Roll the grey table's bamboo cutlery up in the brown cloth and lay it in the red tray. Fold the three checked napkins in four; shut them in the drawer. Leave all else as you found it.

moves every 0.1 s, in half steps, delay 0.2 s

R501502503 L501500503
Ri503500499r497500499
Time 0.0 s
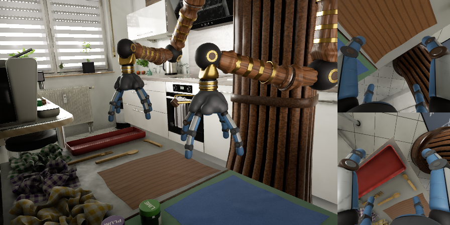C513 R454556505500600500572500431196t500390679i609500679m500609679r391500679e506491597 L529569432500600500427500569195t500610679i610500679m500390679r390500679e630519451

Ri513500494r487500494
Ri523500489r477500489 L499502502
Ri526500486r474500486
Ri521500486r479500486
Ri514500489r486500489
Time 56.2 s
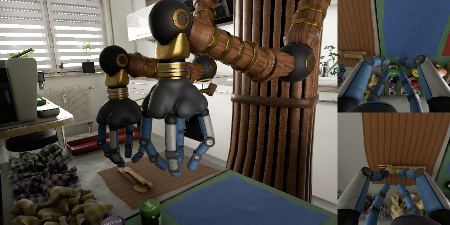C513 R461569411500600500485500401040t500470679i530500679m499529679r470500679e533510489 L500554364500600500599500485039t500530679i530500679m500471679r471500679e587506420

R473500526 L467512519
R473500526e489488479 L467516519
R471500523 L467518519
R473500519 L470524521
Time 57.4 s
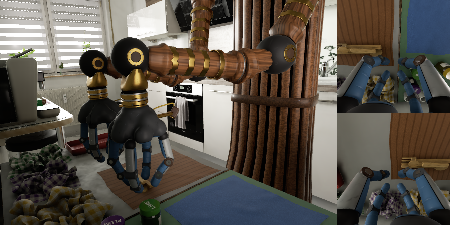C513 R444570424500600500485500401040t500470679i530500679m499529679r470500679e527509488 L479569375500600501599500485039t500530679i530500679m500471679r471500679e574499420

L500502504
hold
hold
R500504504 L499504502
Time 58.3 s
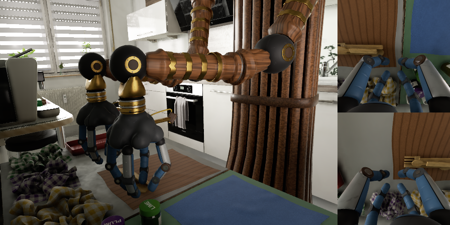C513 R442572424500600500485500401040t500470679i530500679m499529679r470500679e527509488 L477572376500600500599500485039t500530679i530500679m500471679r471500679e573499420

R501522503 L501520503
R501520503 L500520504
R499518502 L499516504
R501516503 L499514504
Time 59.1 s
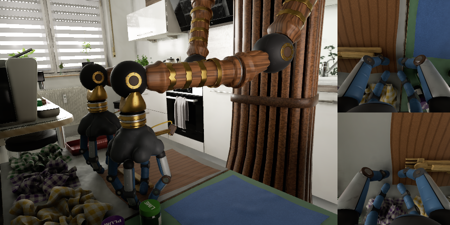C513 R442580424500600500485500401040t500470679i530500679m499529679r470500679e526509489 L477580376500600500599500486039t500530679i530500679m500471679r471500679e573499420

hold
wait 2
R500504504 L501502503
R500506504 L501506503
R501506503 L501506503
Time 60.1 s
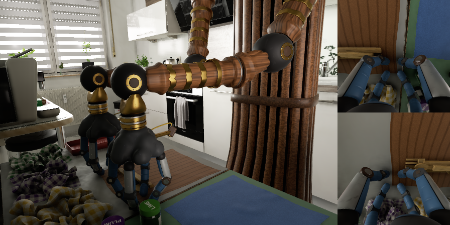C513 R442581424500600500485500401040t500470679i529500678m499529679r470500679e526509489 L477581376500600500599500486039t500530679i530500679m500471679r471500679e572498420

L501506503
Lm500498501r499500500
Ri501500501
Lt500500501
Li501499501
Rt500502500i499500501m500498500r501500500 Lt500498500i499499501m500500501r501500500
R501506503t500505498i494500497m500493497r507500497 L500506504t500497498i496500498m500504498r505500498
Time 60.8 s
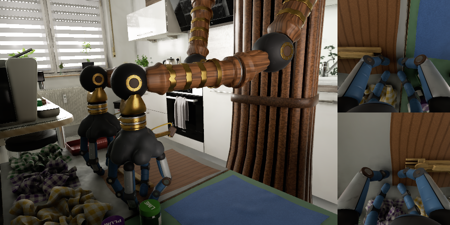C513 R442581424500600500485500401040t500470679i529500678m500530679r471500679e526509488 L477581376500600500599500486039t500529679i529500678m500471678r470500679e572498420

R503506503t500510495i486500493m500485493r515500493 L502506505t500492496i488500495m500511495r512500495
R503506503500500500500t500514493i479500489m500479489r521500489 L502506505t500489495i483500492m500517492r518500492
R506502502t500508496i488500494m500488494r512500494 L502502505t500502502i503500502m500497502r497500502
Rt500504498i494500497m500494497r506500497 L503500508t500503504i505500505m500495505r495500505
R505500504t500490507i514500509m500513509r487500509 L503502508t500503502i502500502m500497502r497500502
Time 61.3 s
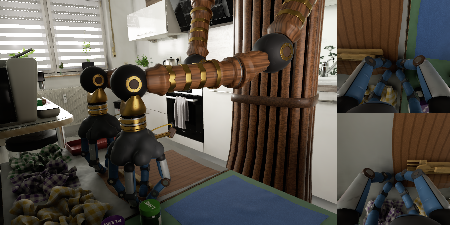C513 R443582423500600500485500401010t500483673i513500670m500513671r488500671e526509489 L477582377500600500599500486017t500520675i517500673m500483673r484500673e572499420

R505502504t500493507i511501509m500510509r490500509 L503508508t500494497i488500495m500511495r511500495
R504502501t500496505i507500507m500507507r493500507 Lt500487493i480500489m500519489r519500489
R504504501t500501502i499500502m500499502r500500502 L502506507t500489495m500516492r516500492
R504506501t500502499i497500499m499496498r504500498 L500502506i491499495r509500496
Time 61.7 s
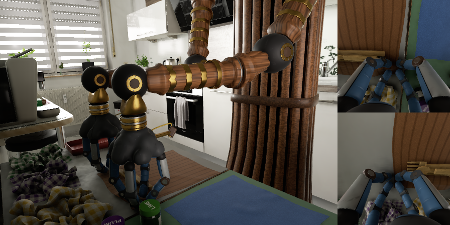C513 R444581423500600500485500401022t500479678i521500677m501520678r480500678e527509489 L477582377500600500599500486016t500519675i516500674m500484674r484500674e573499420

R506508502t500509495i489500494m499488493r513501493 L502502507i491498495
R506506502t500514492i482500489m500480488r520501488 L502506507r507499496
Rt500512494i483500490m500483490r518500490 L502508507t500495498i490498495
R503502503t500505498i492500496m500491496r509500496 L503508508
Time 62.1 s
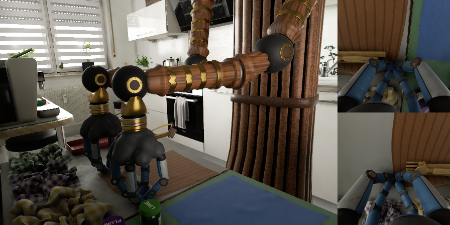C513 R444582423500600500485500401014t500482677i516500676m500516676r484500676e527509489 L477582378500600500599500486007t500514673i512502673m498488672r490501672e573499421

R506502502t500493505i508501506m500508506r492501506 L503508508m502510495
Rt500497504i505501505m500505505r496501505 L503508508r508500496
Rt500499503i503501504m500502504r498501504 L503508510t500495498i490498494
R503504503t500502502i499500502m500499502r502500502 L503508510
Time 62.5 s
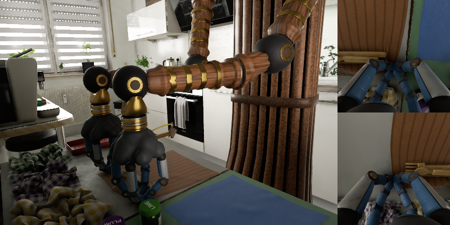C513 R445582423500600500485500401008t500486676i514500676m500513676r487500676e527510490 L477582378500600500599500486006t500514674i512502673m498487673r490500672e573499421

R506506502t500503501i498500501m500498501r503500501 L503508508i489498493m502511494r509499495
Rt500504500i497500501m500496501r505500500 L503508508t500495497
Rt500505500i496500501r506500500 L503506508
Rt500506500i495500500m500495500r507500500 Lm502512494
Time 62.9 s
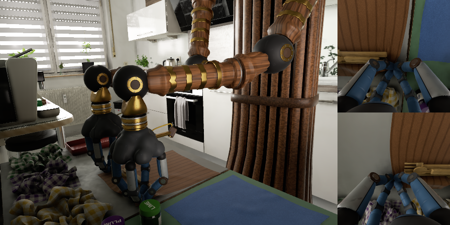C513 R445581423500600500485500401006t500487679i513500679m500512679r488500679e528510490 L477582379500600499599500486006t500513674i512502673m498487673r491501672e573499421

Rt500507499i494500499m499492501r508500500
Rt500509499i491500501m500491500r510500499
Rt500510498i490500500m499491498 Lt500495498
Rt500512496i488501496
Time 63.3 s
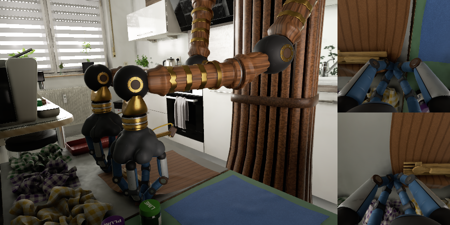C513 R445580423499600500485500401002t500488682i512499682m500509682r490499683e528510490 L477582380500600500599500486005t500513673i511503673m498488673r491501672e573499422

Rt500516491i481501491m500481491r520501491 Li488497494
Rt500522486i472501484m500472484r529501484 Lt500495497r509499495
Rt500525485i468501481m500467481r533501481 Lm502512493
Li488498493
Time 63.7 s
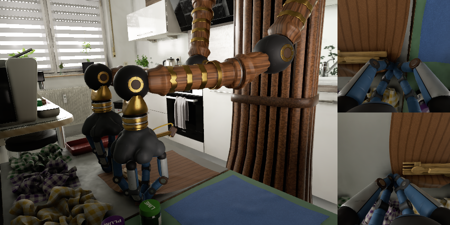C513 R446580423500600500485500401002t500489684i510499684m500510684r490499684e528510490 L477582380500600500599500486004t500512674i511502673m498488674r491501672e573499422

R502512505 L503504503t500494497
R502510505 L503500503
R502506505 L503494503r510499494
R502502505 L503490503
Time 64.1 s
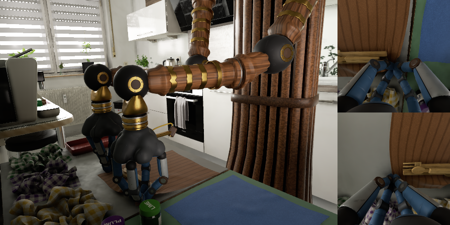C513 R446580423500600500485500401000t500489683i508499683m500509683r491499683e528510490 L477582380500600500599500486005t500513674i511502674m497488674r491501673e573500422

R502500505 L501488503
R502496505 L501488503m502513492
R502494505 L501488503t500493496
R502494505 L501488503
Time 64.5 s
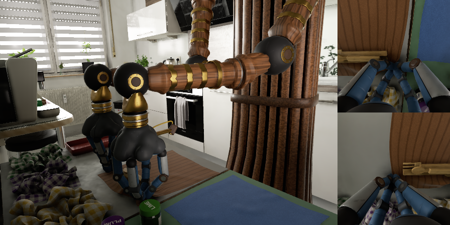C513 R446580423500600500485500401001t500489683i508499683m500509683r491499683e528510490 L478581380500600500599500486005t500513675i511502674m498488674r491501673e574500422

R500494504 L501488503
R500494504 L501488503
R500496504t500506496i497501496m500497496r503501496 L501492503
Rt500505496i498501496
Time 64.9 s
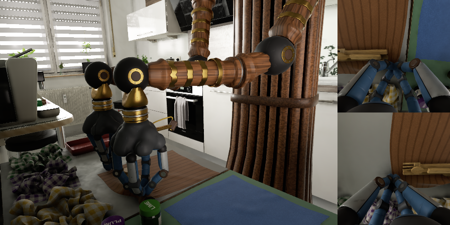C513 R446579423500600500485500401001t500489683i508499683m500509683r491499683e528510491 L478578380500600500599500486005t500513675i511502674m498488674r491501673e575500422

Ri497500495m500497495r503500495
hold
Rt500506497i493499496m500493496r507499496
Rt500506496i492499495m500491495r508499495
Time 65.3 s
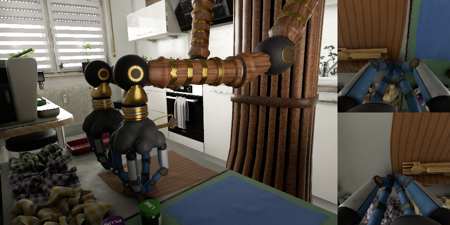C513 R446578424500600500485500401003t500489681i511500681m500512682r488500682e528510491 L478577380500600500599500486005t500513675i511502674m498488674r491501673e575500422

hold
Rt500506496r509499495
Rt500507496i491499495m500491495
R501500503500498500500t500504497i494500496m500494496r506499496
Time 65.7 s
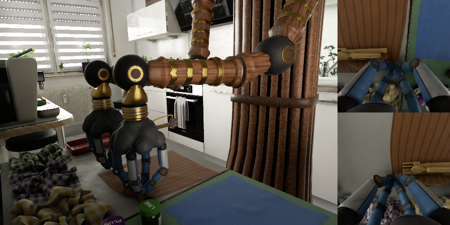C513 R446578424500600500485500401002t500489680i511500681m500511681r489500681e528510491 L478577380500600500599500486005t500513675i511502674m498488674r491501673e575500422

R502500501500492500500t500494499i505500498m500504498r495500498
R500498500498486499500t500485499i515500499m500515498r483500500
R500496500498480499500t500484501i519500500m500517499r481500500
R503496499500474500500t500488500i514500500r487500500
